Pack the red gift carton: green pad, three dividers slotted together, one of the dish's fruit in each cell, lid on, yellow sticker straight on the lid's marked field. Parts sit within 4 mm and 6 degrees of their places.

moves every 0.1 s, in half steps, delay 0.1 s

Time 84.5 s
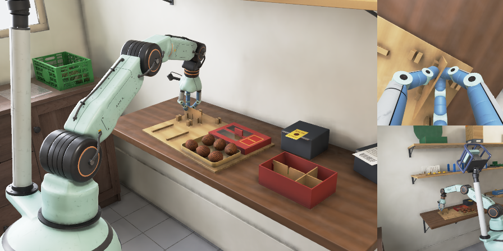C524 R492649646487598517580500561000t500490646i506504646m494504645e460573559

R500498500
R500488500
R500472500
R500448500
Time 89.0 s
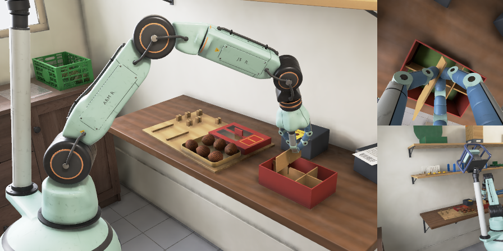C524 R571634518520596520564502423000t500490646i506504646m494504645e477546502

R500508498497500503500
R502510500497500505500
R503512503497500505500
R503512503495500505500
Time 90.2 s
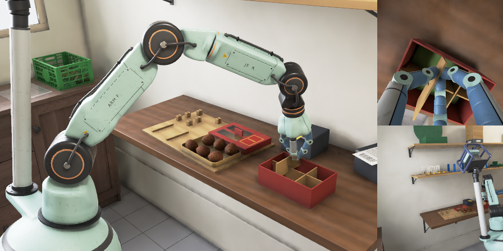C524 R571641519514598515564502423000t500489646i506503646m494504645e481550503

R500510500
R500510500
R500510500
R500512500
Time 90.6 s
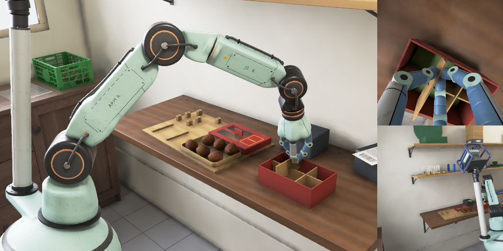C524 R572644519514598515564502423000t500489646i506503646m494504645e482551503

R500512500
R500512500
R500512500
R500510500
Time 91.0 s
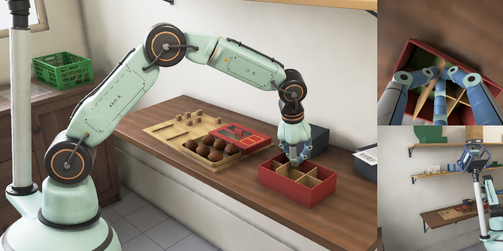C524 R572646519514598515564502423000t500489646i506503646m494504645e483551503

R500506500
hold
hold
R500496500t500508496i492494495m509495495
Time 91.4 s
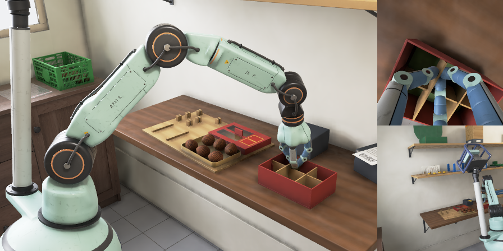C524 R572648519514598515564502423000t500489646i506503646m494504645e483552503

R500494500t500503498i497498498m504498498
R500494500t500499500i501500500m499500500
R500490500t500497500i503501500m497501500
R500470500t500495500i504502500m496502500
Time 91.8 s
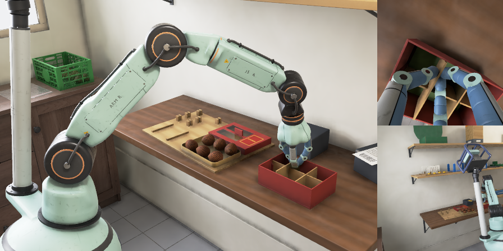C524 R571646519514598515564502423003t500488646i507504646m493505646e483551503

R495452505502500498500t500484500i515508500m486508500
R471450525501502487500t500473500i525515500m476514501
R445462547499504480500t500474500i527515500m474515501
R428474563501506475500
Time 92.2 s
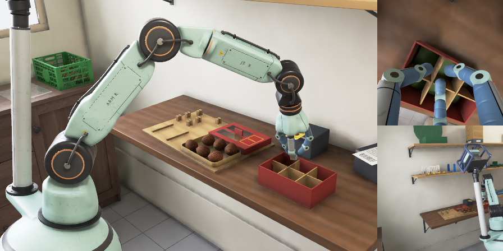C524 R568637522521597516563499423040t500468647i523513646m478513646e472543505

R423486569502506473500i510506500
R423494567501504479500
R423496567503504487500
R423498569505502495500m499500500
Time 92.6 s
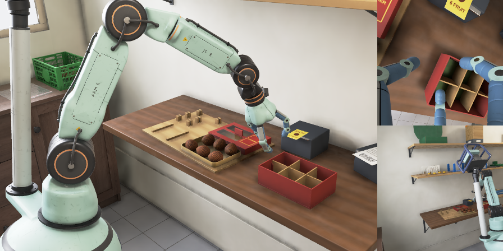C524 R553634535537592515560490420069t500457646i537521646m464521647e457534507

R423498569506498501500
R425498568507498505500
R427500568508498506500
R424502571506498509500
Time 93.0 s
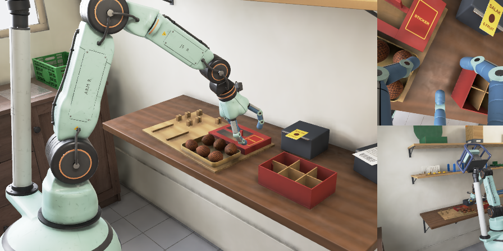C524 R537634550539590519559492420070t500457646i537522646m463521647e446530507

R424502571507498511500
R425504568505498513500
R425506568503498514500
R430516569501498514500
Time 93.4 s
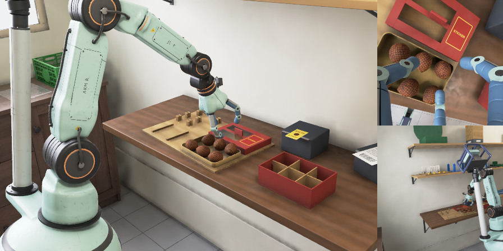C524 R518634566531592523560500420070t500457646i537522646m463521647e441528508

R440528563501498512500
R464538541502498508500
R488544519
R499530506
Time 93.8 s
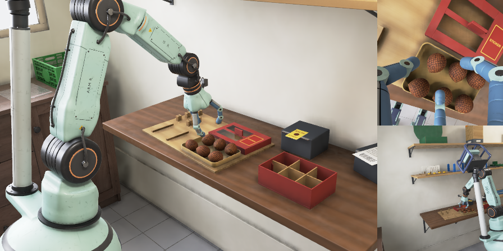C524 R507640577525594524561504421070t500457646i537522646m463521647e443530512

hold
hold
hold
R504522499t500505500i496497500m504498500
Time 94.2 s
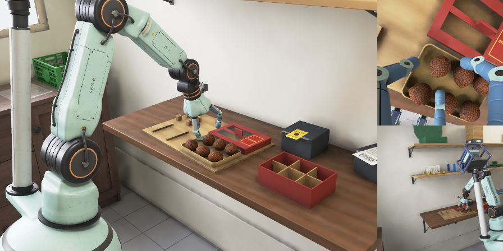C524 R507644578524594524561504421070t500457646i537522646m463521647e444531514

R504542499
R507544503m504498500
R508532506t500505500i496498500m504497500
Rt500505500i496498500m504497500
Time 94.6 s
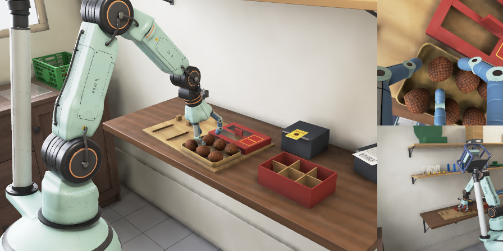C524 R508651578524594524561505421061t500461646i533519646m466519647e449534518

R500506502i496498500m504497500
Rt500505500i496498500m505498500
R500500500t500504500i496498500m505498500
Rt500504500i496498500m505498500
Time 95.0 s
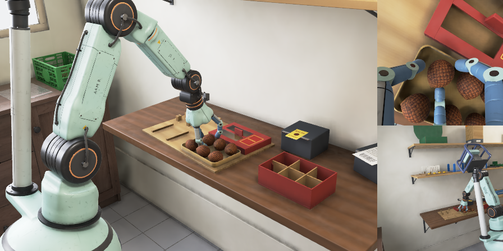C524 R508653578524594524561505421052t500466646i529517646m471517647e449534518

Rt500504500i496498500m504497500
Rt500504500i496498500m504497500
Rt500504500i496498500m504497500
Rt500504500i501500500m501500500
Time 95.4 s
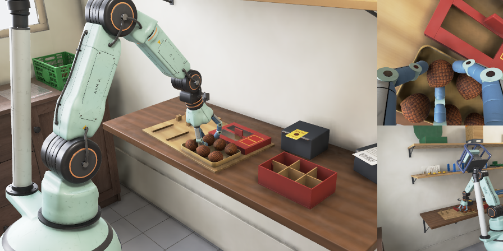C524 R508652578524594524561505421041t500472646i525515647m476514647e449534518

Rt500501500i499499500m502499499
Rt500503499i494497498m506497498
Rt500506498i489494496m511494496
Rt500508497i488493495m512493495
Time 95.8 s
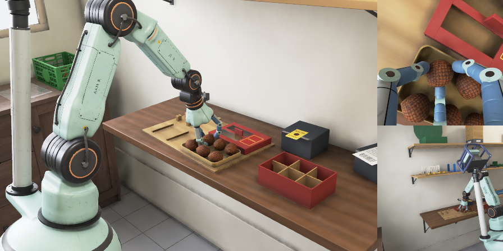C524 R508652578524594524561505421039t500473647i525514647m477513647e449534518

hold
Rt500508497
hold
Rm510495496
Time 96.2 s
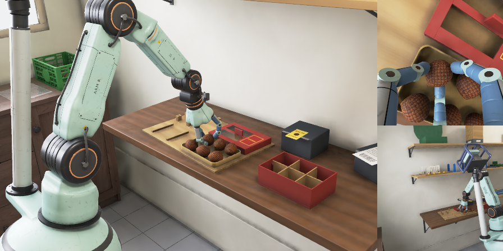C524 R508652578524594524561505421036t500474646i524513646m478512646e449534518

R500498500
R500494500
R500488500
R500484500i492496497
R500478500m506495497
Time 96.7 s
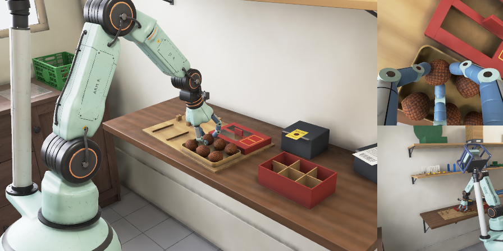C524 R508651578524594524561505421031t500475646i521512645m481511645e449533517

R500472500
R505456495t500503499i498498500m502497499
R513448485500502498500
R539454463501506494500
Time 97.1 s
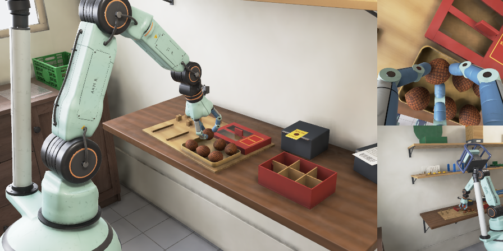C524 R509644578524594524561505421031t500475646i520512645m480511645e446531514

R562466439500508492500
R573478426500508490500t500505498i496497498m504497498
R577484423499510488500t500506498i495496498m505496498
R575490426498510490500i494495497m506495497
